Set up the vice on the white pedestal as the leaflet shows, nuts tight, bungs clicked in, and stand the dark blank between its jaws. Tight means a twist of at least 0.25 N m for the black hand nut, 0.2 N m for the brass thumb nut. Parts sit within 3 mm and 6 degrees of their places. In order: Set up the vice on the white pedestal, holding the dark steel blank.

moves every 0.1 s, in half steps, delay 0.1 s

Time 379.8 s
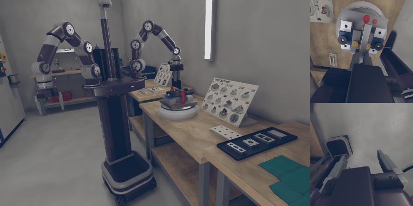C518 R357575475500600501417501444094e374468520 L544567598500600500407500462015e495462606

hold
L499492503
L497496503
L497500503502500499500
L496502502
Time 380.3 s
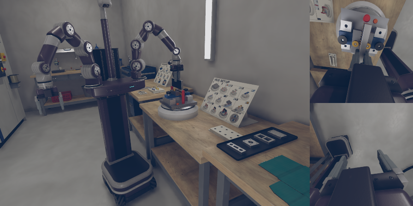C518 R357575475500600501417501444094e374468520 L544568598500600500407500462015e495462606

L498502501
L498502501
L498500501
L496500502
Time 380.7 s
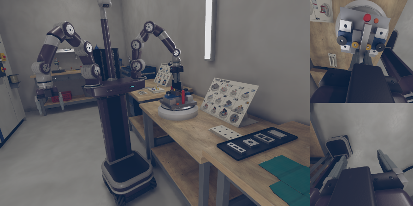C518 R357575475500600501417501444094e374468520 L545570598500600501407501462015e496463605

L496500502
L496502502
L498502501
L499502503
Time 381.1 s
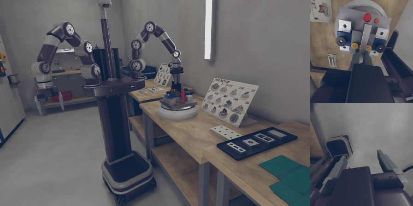C518 R357575475500600501417501444094e374468520 L544573598500600501407501462015e498464605

L499500503
L496500502
L496500502
L496502502
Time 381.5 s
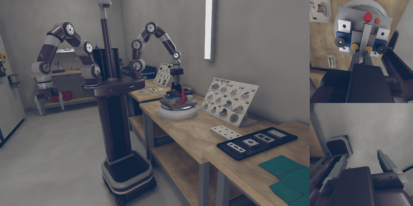C518 R357575475500600501417501444094e374468520 L544575598500600501407501462015e499465605

L498498501
hold
L498496501
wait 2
L498490501500500500500
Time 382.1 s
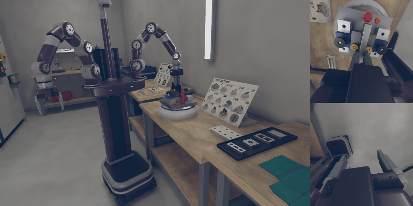C518 R357575475500600501417501444094e374468520 L544576598501600501407501462015e500465605

hold
hold
hold
L498498501500500500535
hold
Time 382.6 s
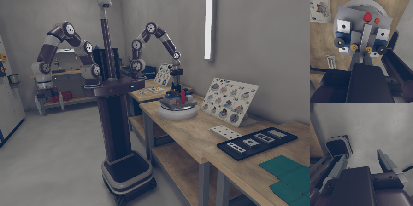C518 R357575475500600501417501444094e374468520 L544576598500600500407501463015e500465605

hold
hold
L501494502
L499476503
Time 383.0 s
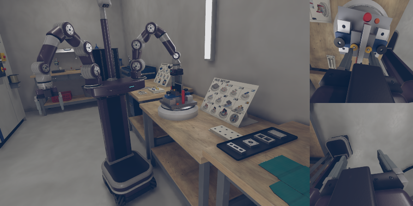C518 R357575475500600501417501444094e374468520 L544575598500600500407501463050e500465605

L495454498
L485432491
L471430477
L453448454500500500500
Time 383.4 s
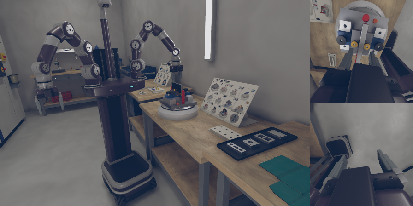C518 R357575475500600501417501444094e374468520 L543566597501600501407501462050e493462606

L438470439
Re500502500 L431480433e458478492
L430484434
L430486436
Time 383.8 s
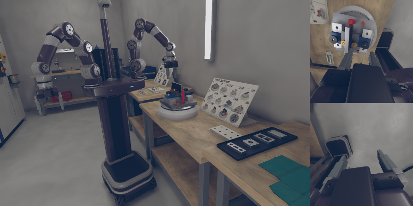C518 R357575475500600501417501444094e374469521 L531558585502600501407502462050e481457605

L438488443
L451490455
L469494472
L486496486
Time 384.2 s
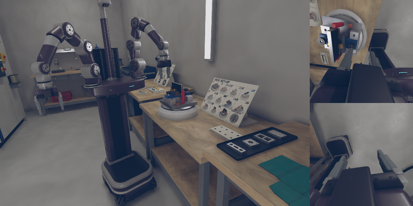C518 R357575475500600501417501444094e374469521 L518556573502600501407502462050e475455605

hold
L500500500498500501500
hold
hold
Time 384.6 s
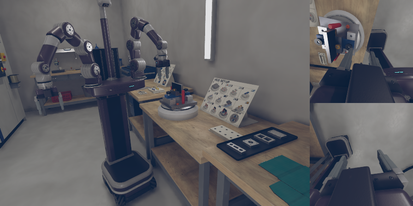C518 R357575475500600501417501444094e374469521 L517555571501600500407501462050e474455605

hold
hold
L503502503
hold
hold
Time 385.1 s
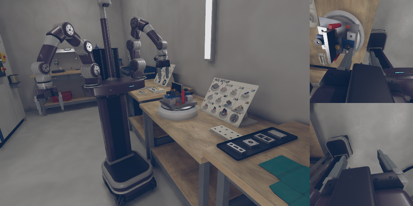C518 R357575475500600501417501444094e374469521 L517556571501600500407501462050e474455605

hold
hold
hold
hold
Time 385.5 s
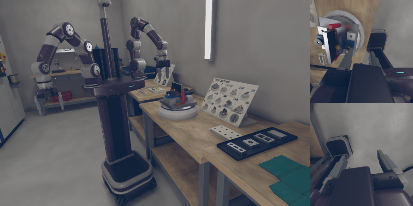C518 R357575475500600501417501444094e374469521 L517556571501600500407501462050e474455605

hold
hold
hold
hold
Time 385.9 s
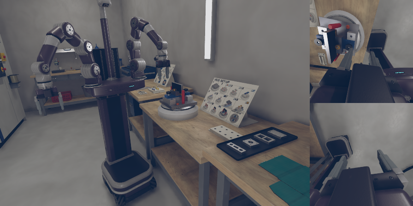C518 R357575475500600501417501444094e374469521 L517556571501600500407501462050e474455605

done
